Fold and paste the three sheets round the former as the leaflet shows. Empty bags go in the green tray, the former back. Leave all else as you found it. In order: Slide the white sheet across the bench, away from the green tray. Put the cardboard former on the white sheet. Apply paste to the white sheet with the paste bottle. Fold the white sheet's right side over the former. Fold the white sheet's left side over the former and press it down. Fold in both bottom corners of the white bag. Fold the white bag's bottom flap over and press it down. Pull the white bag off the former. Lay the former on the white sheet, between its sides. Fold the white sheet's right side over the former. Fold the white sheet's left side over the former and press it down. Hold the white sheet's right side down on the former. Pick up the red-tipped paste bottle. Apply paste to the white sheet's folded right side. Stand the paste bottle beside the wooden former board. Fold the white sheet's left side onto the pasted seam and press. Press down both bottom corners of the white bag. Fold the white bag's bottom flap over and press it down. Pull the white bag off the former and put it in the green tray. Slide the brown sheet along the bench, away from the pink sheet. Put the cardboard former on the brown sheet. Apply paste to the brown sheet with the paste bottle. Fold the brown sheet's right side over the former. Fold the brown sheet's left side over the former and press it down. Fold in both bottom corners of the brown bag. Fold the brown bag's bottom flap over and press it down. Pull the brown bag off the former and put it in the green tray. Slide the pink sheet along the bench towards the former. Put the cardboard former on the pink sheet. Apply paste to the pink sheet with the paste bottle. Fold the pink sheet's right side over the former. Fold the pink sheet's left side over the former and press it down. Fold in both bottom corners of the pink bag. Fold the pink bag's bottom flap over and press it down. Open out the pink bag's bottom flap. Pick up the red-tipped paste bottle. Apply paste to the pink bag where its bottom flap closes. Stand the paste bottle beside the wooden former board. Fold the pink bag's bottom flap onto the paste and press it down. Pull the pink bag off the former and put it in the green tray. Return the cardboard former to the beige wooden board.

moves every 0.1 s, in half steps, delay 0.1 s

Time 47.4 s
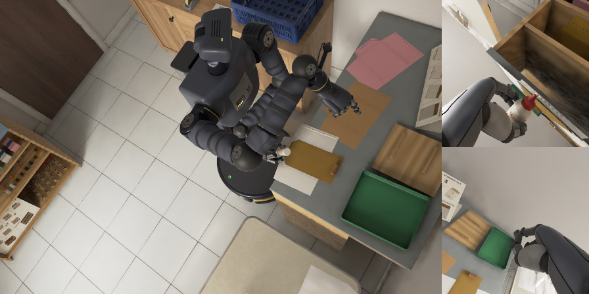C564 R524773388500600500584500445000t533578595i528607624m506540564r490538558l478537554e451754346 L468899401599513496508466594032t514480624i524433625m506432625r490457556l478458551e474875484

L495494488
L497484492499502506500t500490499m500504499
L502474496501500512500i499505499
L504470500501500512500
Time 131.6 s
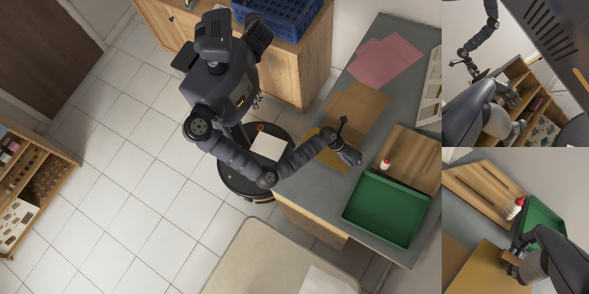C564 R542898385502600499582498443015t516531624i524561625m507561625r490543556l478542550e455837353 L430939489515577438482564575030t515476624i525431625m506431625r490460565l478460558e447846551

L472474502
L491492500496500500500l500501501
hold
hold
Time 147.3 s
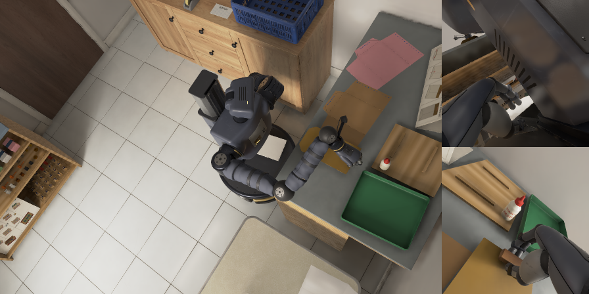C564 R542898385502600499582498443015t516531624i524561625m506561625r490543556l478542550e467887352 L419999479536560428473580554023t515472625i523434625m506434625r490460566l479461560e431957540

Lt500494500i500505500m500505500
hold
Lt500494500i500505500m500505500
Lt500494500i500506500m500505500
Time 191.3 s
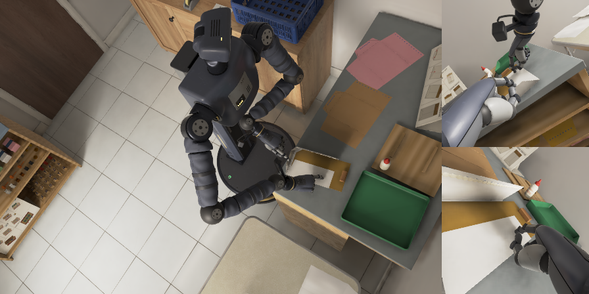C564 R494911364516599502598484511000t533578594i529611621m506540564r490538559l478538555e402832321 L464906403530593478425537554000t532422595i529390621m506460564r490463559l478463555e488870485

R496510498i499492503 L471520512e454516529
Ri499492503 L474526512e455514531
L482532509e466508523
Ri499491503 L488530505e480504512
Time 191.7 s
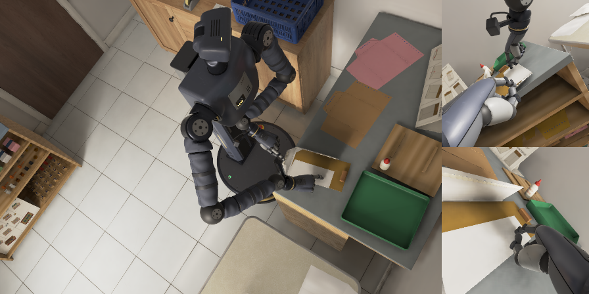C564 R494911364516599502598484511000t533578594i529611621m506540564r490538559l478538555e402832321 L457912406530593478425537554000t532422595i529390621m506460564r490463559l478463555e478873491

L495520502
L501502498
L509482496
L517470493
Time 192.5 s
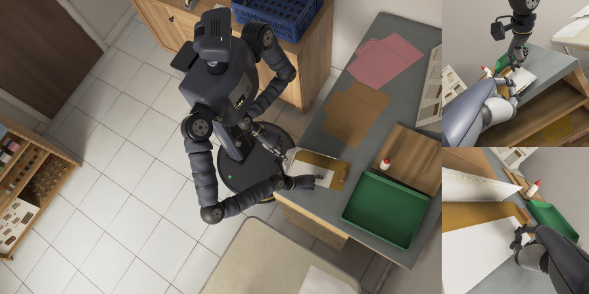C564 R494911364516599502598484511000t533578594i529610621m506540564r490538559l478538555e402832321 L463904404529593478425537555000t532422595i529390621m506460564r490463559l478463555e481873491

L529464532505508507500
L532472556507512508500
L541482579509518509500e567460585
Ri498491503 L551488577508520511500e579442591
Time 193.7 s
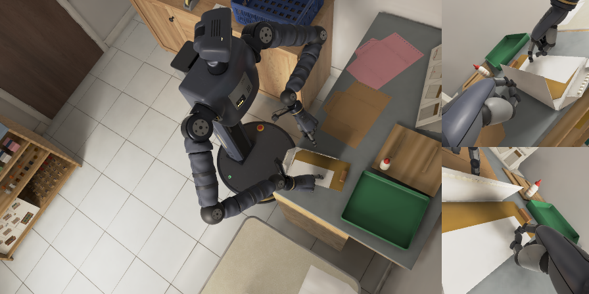C564 R494911364516599502598484511000t533578594i529610621m506540564r490538559l478538555e402832321 L499897418508599488439514578000t532422595i529390621m506460564r490463559l478463555e517845515

hold
hold
Ri499489504 L496502485
Ri499488504 L493504470
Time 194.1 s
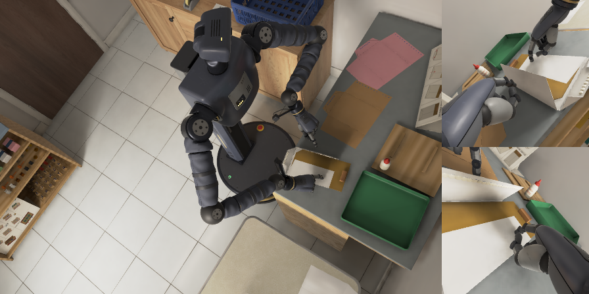C564 R494911364516599502598484511000t533578594i529609621m506540564r490538559l478538555e402832321 L499897418508599489439514578000t532422595i529390621m506460564r490463559l478463555e518844515

Ri499489504 L488506461
Ri500490503 L486506457
R495512497 L483510458
Ri499491503 L484518461e490520457
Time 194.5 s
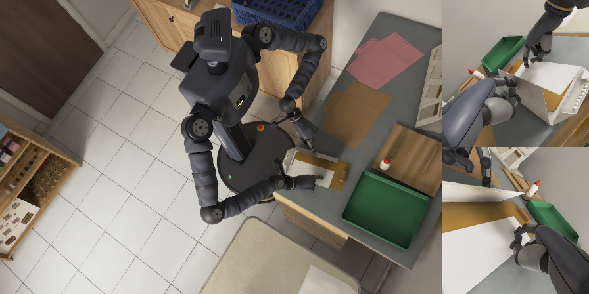C564 R494911364516599502598484510000t533578594i529609621m506540564r490538559l478538555e402832321 L496898408508599489439514578000t532422595i529390621m506460564r490463559l478463555e516851504

L485524463e490518462
L486528466e488520467
L487534473e486518475
L490536479
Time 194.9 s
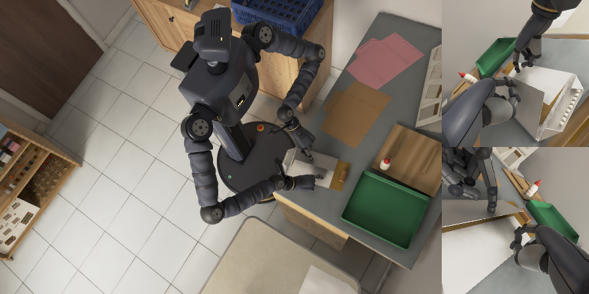C564 R494911364516599502598484510000t533578594i529610621m506540564r490538559l478538555e402832321 L493904402508599489439514578000t532422595i529390621m506460564r490463559l478463555e514854498

L496534487
R496510498 L498532495
R504502502 L500524500
R510490503 L501518503
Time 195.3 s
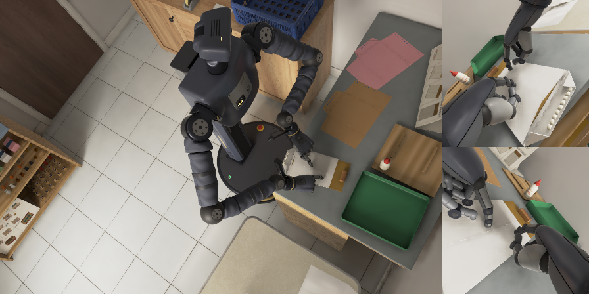C564 R495911364516599502598484510000t533578594i529608622m506540564r490538559l478538555e402832321 L492911399508599488439514578000t532422595i528389621m506460564r490463559l478463555e511857495

R508474502e517476488
R505466503i500495502e513472487 Li501503501
R520478514499492502500i501506498
R530500529500486500500i501508497 Li500504502
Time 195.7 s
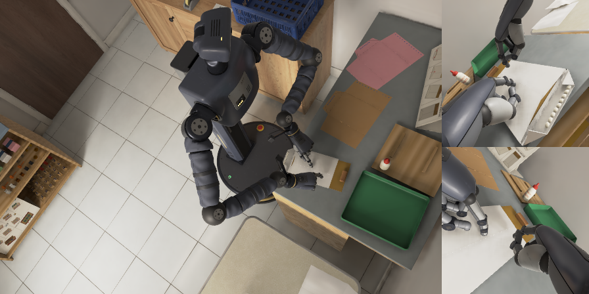C564 R496905365514599501598486511000t533578594i528600625m506540564r490538559l478538555e405828319 L492911399509599487439516578000t532422595i529388620m506460564r490463559l478463555e510857496

R529512528500488500500i501508497
R518520518500492500500 Li500505502
R508522506 Li500505502
R498524499i500501500 Li500506502
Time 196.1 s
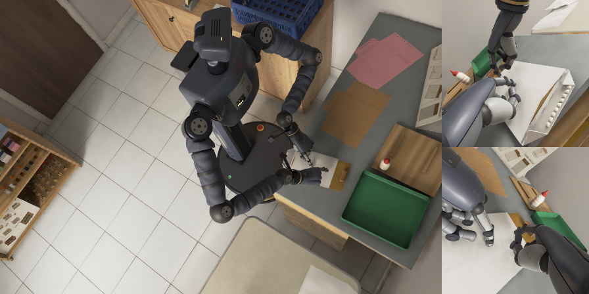C564 R501908370514599503597486519000t533578594i529609622m506540564r490538559l478538555e412829321 L492911399509599486439516578000t532422595i529388620m506460564r490463559l478463555e510857496

R497522496
R499518497
R499516497 L503512504i500506503
R501514498500504504500 L505512503505502503500i500507503
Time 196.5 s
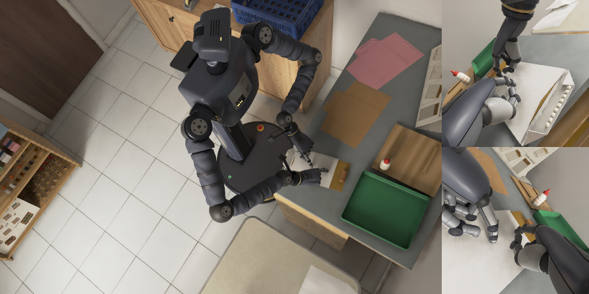C564 R501911370516599503597484519000t533578594i529612621m506540564r490538559l478538555e411832322 L492911399509599487439516577000t532422595i529388620m506460564r490463559l478463555e511857496

R502514501500506504500 L510510507505506503500
R504512504497506505500i499497501 L513512509505506503500
R506512505497508505500i499497501 L517512511506508501500
R507514508499510506500i499497501 L520510514506508501500i498507503
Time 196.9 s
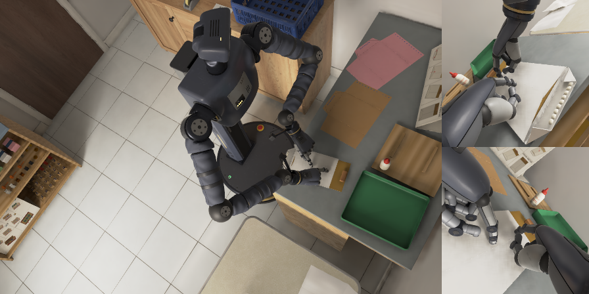C564 R501911371516599503597483516000t533578594i529610621m506540564r490538559l478538555e410833323 L493911400509599486442517580000t532422595i531388621m506460564r490463559l478463555e512856498

R507514508499512506500 L522510518505508503500i496508503
R506512510497512505500 L522510518505510503500i496508503e521476515
R506512510497510505500 L521510517505510503500i496508503e521476513
R505512507499510506500 L520510514505508503500i496509503e516480513
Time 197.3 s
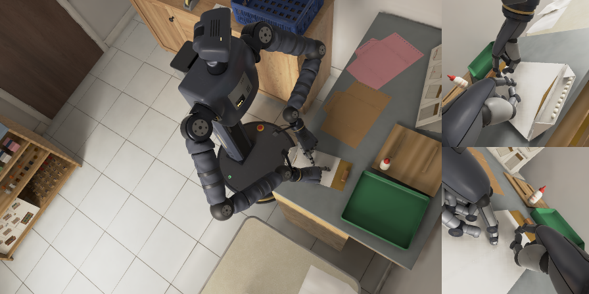C564 R502911373517599502598483508000t533578594i529611621m506540564r490538559l478538555e410837325 L496911403508599485449517584000t532422595i531387620m506460564r490463559l478463555e515852502

R502512505499510506500i499496502 L518510513506506501500i496509503
R502512505497508505500i499495502 L516510513506504501500i496510503
R503512504497506505500 L514510512505504503500i495512504
R502512501i499494502 L513510511i495513504
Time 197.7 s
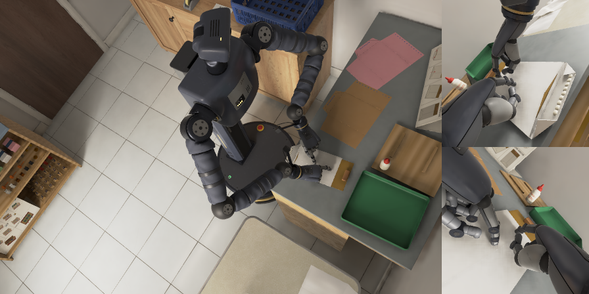C564 R503911375517599501599483503000t533578594i529611621m506540564r490538559l478538555e411840327 L499911404507599485454516587000t532422595i530387620m506460564r490463559l478463555e518849504

R502512501 Li495513504
Li495513504
Li495513504
Ri500494502 Li495514504
hold
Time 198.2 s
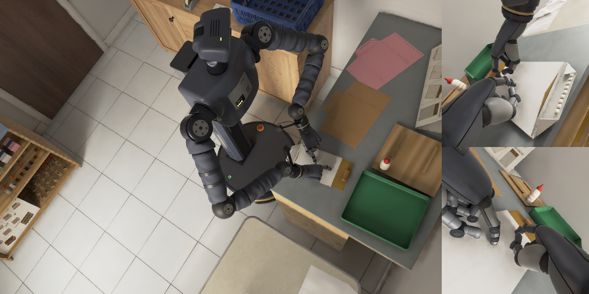C564 R503911375517599501599483502000t533578594i528611621m506540564r490538559l478538555e411840327 L499911404506599485455516588000t532422595i529389620m506460564r490463559l478463555e518848505

Ri500494503
Li496514504
hold
Ri500494502 Li497514505
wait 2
Ri500494502 Li497514504
hold
L504514509506498501500
Ri500493502
hold
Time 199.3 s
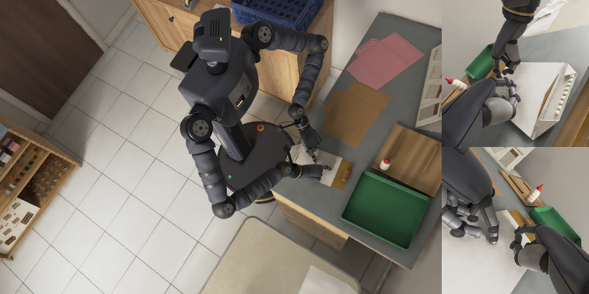C564 R504911375517599501599483502000t533578594i529610621m506540564r490538559l478538555e411840327 L499911404507599485455517588000t532422595i528390622m506460564r490463559l478463555e518848505

hold
hold
Ri500493503 Li497513503
hold
hold
hold
Li498514504
hold
hold
Ri499493502
hold
hold
Li497514504
hold
hold
Li496514504
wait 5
Li497514505
hold
hold
R499512497i500492503 L506512505i497513504
R504500500 L507502499i497514504
R511488501 L507488495i497514504
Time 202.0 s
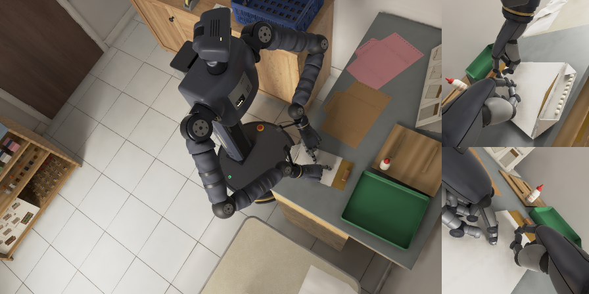C564 R504911375517599501599483502000t533578594i529609621m506540564r490538559l478538555e412840327 L500911404507599485455516588000t532422595i529391622m506460564r490463559l478463555e519848505

R510474503e522478491 L506472496
R504462502i499496501 L499462502502498501500i498506501
R500472500i500505498 L473462518497492496500i501497499
Ri500507498 L445470535492484494500i502492498e472524520
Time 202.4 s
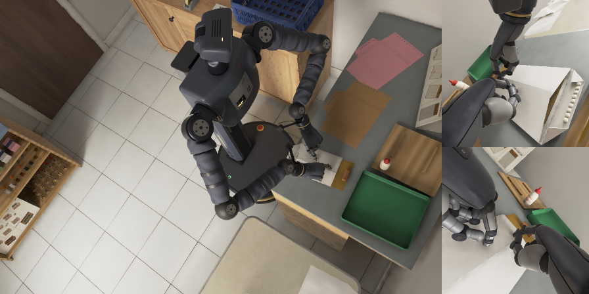C564 R505905375515599500599485502000t533578594i528602624m506540564r490538559l478538555e414836325 L500904404507599486453515587000t532422595i526403625m506460564r490463559l478463555e519847505

L425476547487480491500i502490497e454538524
R496498498i500503499 L416482552486478488500i502491497e437550527
R472492493 L410498551482480487500e423556524
R445488486501500498500 L407510547480482486500e416554520
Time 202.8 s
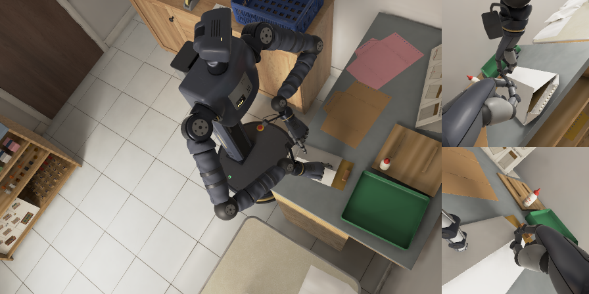C564 R505904375514599500599486502000t533578594i529609622m506540564r490538559l478538555e414836325 L486900413515597480444525579000t532422595i528393623m506460564r490463559l478463555e511854509

R422486486500500496500 L411516543483482485500e419546515
R412486492500500496500 L424514536486486488500e429536507
R416494512 L456508521492492494500
R421504532 L487504507
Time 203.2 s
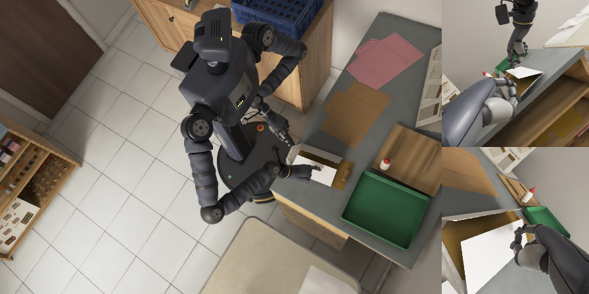C564 R489901372517599500599483501000t533578594i529609622m506540564r490538559l478538555e399833321 L468902422528591470437541567000t532422595i529391622m506460564r490463559l478463555e494864513

R433510540500500500500 L500502500
R444510537
R467506521e484504505
R489502508e500498500
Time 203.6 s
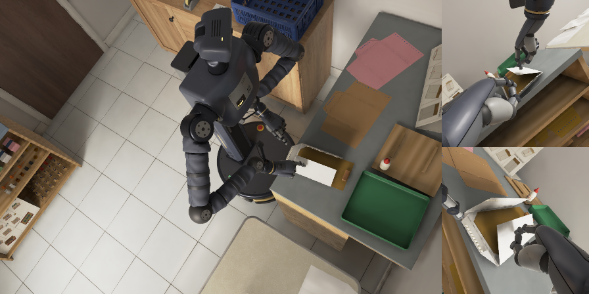C564 R473903380517598500598483501000t533578594i529609622m506540564r490538559l478538555e387835323 L466902423529591469437542565000t532422595i529391622m506460564r490463559l478463555e492865513

R500502500
hold
hold
hold
